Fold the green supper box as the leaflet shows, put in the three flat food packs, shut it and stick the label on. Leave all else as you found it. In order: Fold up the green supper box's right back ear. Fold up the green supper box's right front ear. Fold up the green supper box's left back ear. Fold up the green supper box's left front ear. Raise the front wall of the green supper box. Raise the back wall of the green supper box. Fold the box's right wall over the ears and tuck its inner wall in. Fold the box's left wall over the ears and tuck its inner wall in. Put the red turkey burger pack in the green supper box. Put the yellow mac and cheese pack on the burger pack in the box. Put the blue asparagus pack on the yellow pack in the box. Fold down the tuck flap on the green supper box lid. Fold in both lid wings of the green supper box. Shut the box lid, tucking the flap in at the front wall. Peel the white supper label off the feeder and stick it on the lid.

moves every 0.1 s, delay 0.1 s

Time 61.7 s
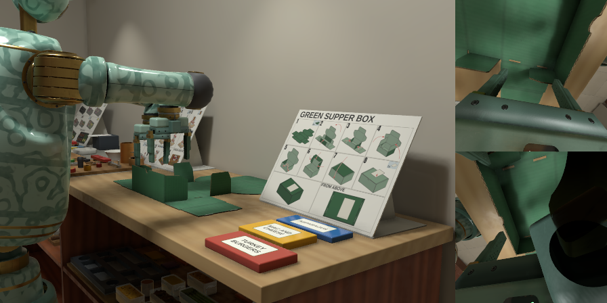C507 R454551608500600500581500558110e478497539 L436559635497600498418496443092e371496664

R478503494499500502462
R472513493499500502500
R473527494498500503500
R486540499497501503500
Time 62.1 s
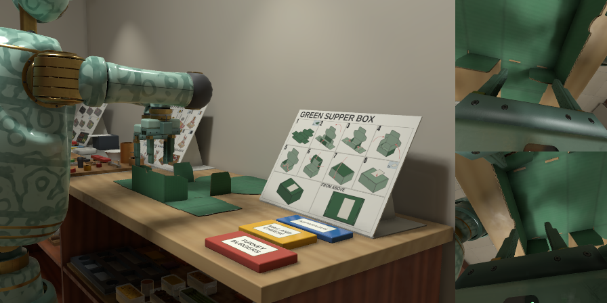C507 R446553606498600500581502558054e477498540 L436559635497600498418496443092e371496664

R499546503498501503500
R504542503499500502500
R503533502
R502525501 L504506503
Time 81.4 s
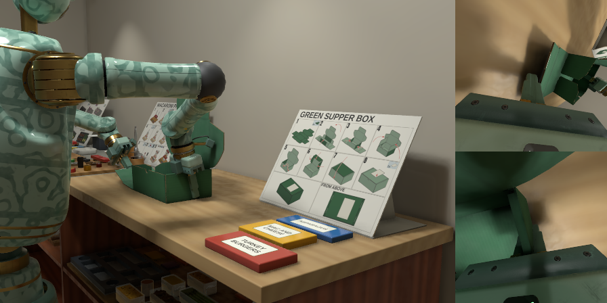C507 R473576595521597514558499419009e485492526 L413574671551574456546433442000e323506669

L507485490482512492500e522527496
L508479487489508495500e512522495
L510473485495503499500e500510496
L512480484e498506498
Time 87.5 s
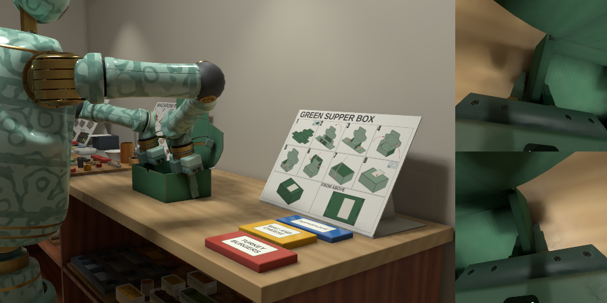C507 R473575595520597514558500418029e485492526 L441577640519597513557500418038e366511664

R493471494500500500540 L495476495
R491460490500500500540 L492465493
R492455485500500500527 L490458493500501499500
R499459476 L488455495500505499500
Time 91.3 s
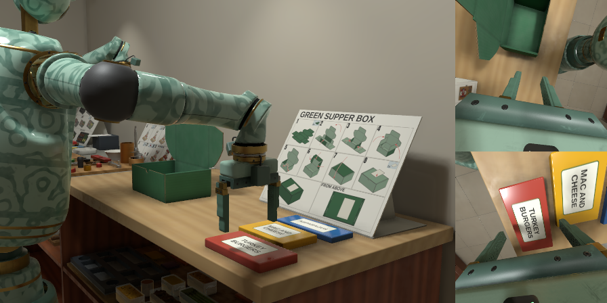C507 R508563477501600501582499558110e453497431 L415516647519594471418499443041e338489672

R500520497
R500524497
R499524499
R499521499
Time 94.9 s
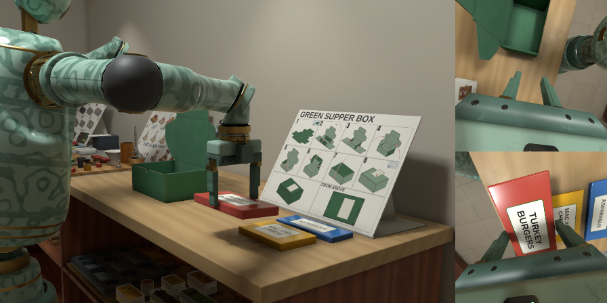C507 R501556496501600500582499558094e460494436 L415516646519594472418499443041e338489672

R484492550500501500500
R483493551
R483493551e529486539
R483492551e527483543
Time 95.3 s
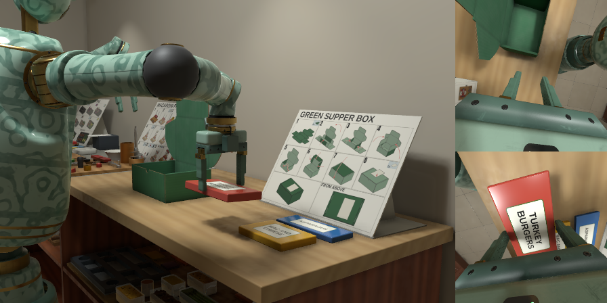C507 R493553521501600500582499557094e473489449 L415516646519594472418499443041e338489672

R484491550
R484492550500500500500
R484492551
R484492551
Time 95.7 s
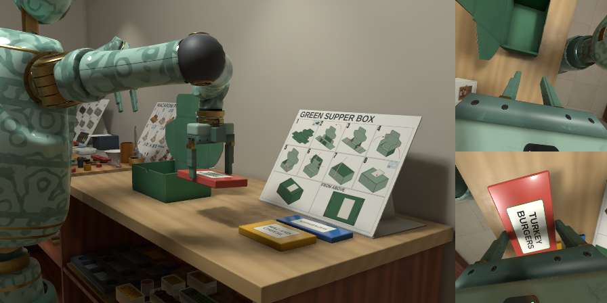C507 R488550540501600500582500557094e484483469 L415516647519594472418499443041e338489672

R483493551501501500500
R482493550
R481494549
R479494549
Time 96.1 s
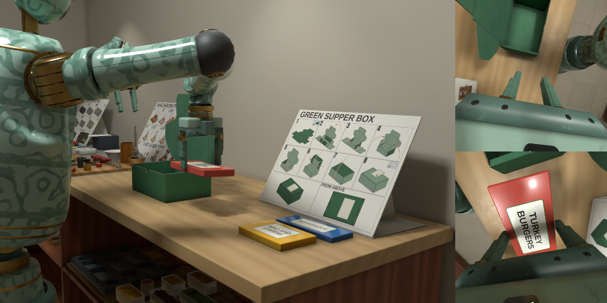C507 R479548565501600500583500556094e489478492 L415516647519594472418499443041e338489672

R477496549
R475497548
R474497547
R474497546e483496549
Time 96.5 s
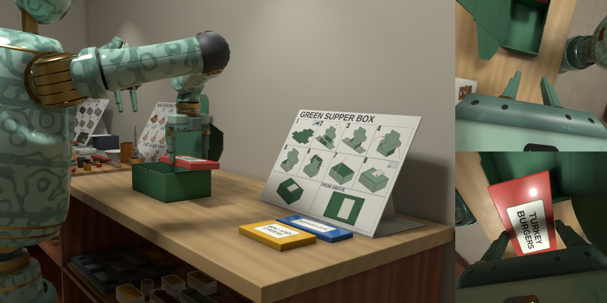C507 R469547586500600500583500556094e487477515 L415516647519594472418499443041e338489672

R474500546e480499548
R474502545e478504546
R477506540e479508539
R482509533e481510531
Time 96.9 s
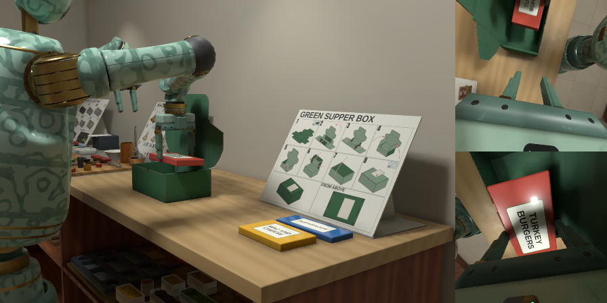C507 R458548606500600500583500556094e479477536 L415516647519594471418499443041e338489672

R488510523e486511522
R492508515e490508515
R497504507
R500500502
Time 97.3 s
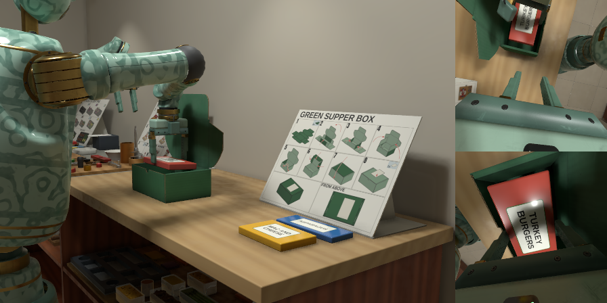C507 R453553615500600500583500556094e472481547 L415516647519594471418499443041e338489672

hold
hold
hold
R500518500500499500500
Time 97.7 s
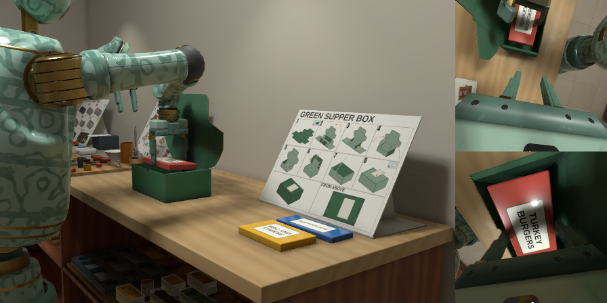C507 R453553615501600501583499556094e472481547 L415516647519594471418499443041e338489672

R501537499
R501545499
R501542500
R500533499
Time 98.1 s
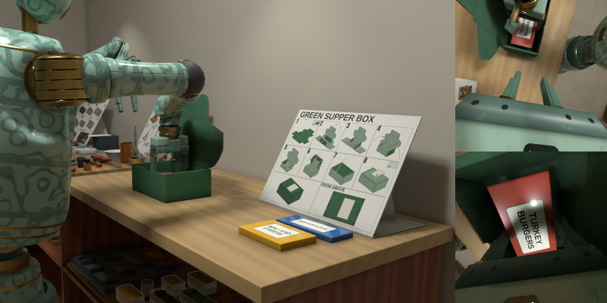C507 R453568615500600500582500557094e472490548 L415516647519594471418499443041e337489672

R499522499
R499511499500500500497
hold
hold
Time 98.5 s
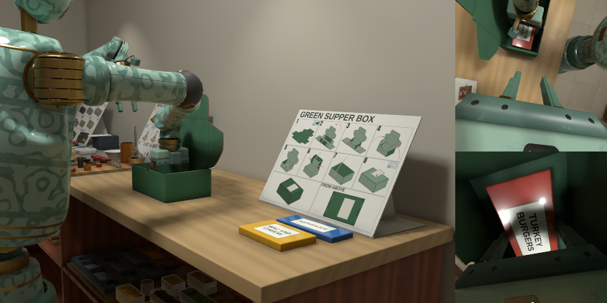C507 R453576615501600501582499557094e471497549 L415516646519594472418500443041e337489672

hold
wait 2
R500502499500500500512
R500498499
R499484500
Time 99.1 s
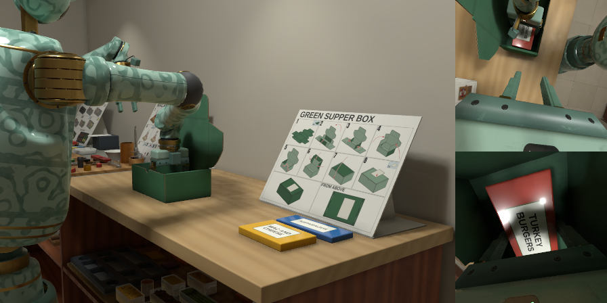C507 R453576615500600500582499557106e471497549 L415516647519594471418499443041e337489672

R499469499e503477498
R501457494
R505451488
R513457475
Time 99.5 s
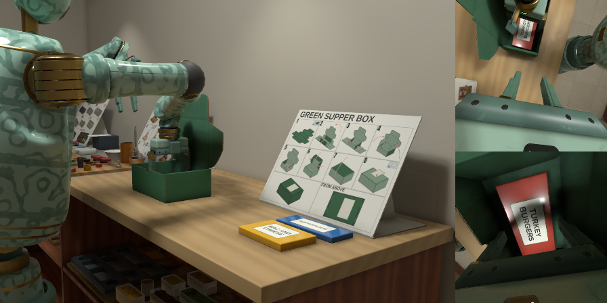C507 R453565614501600501582499557106e473489547 L415516647519594471418499443041e338489672

R520469463
R526481455
R528491452
R529496450
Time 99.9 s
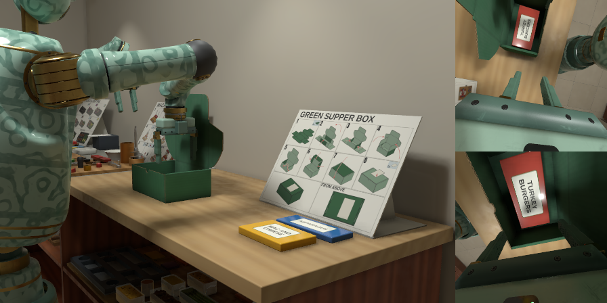C507 R460551603501600501582499557106e481478532 L415516647519594471418499443041e338489672

R529496450
R530496450
R530498450e508500448
R531500451e504500449
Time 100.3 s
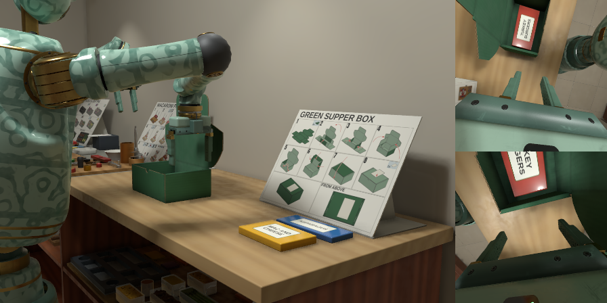C507 R473549579501600501582499557106e488478509 L415516647519594471418499443041e338489672

R532501452499499500500
R532503452
R533504452
R533504453
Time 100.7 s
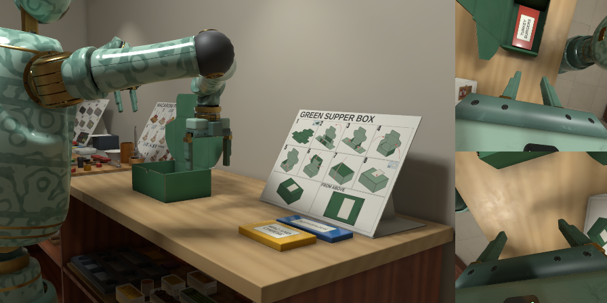C507 R487549559500600501582499557106e489479487 L415516647519594471418499443041e337489672

R533504454
R533504453
R533504453
R533504454
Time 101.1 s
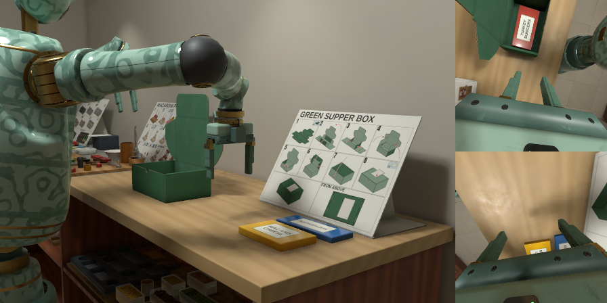C507 R501551538500600501582499557106e484484468 L415516647519594471418499443041e337489672

R533504455
R532506455
R531510456500500499500
R526516463
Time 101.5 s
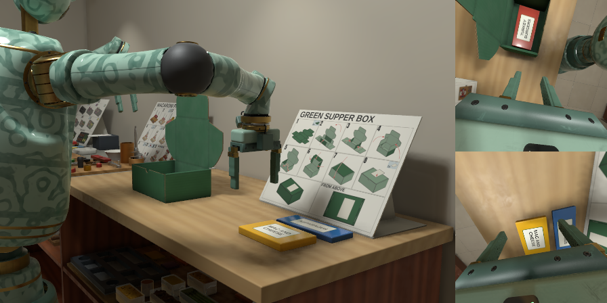C507 R515553518500600500582500557106e478488456 L415516647519594471418499443041e337489672

R520519472
R513519482
R508516489
R504509495
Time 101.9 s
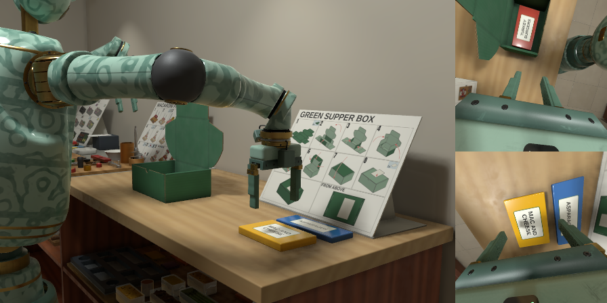C507 R524561505500600500582500558106e476491452 L415516647519594471418499443041e337489672

R501503499
hold
hold
hold
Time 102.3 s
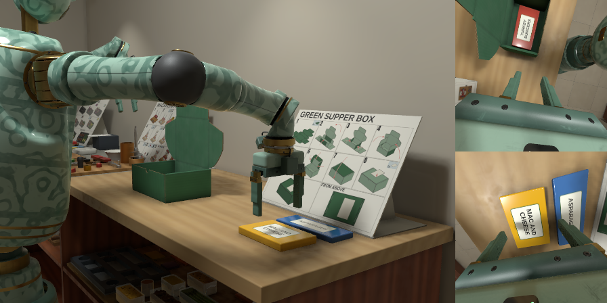C507 R525563504501600500582499558106e476492453 L415516647519594471418499443041e337489672

R498509497500501500504
R497519494500502500500e500501500
R498525494500502500500
R499525497500502500500
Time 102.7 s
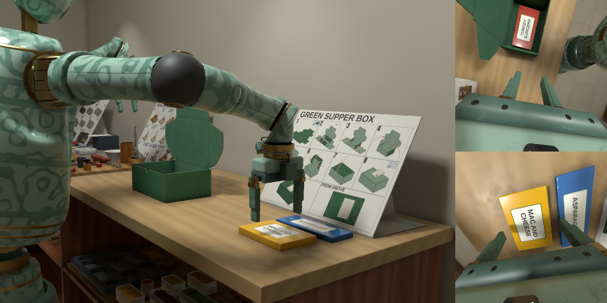C507 R524567503500600500583500556110e476492452 L415516647519594471418499443041e337489672

R499521499
R500515500
R499508500
hold
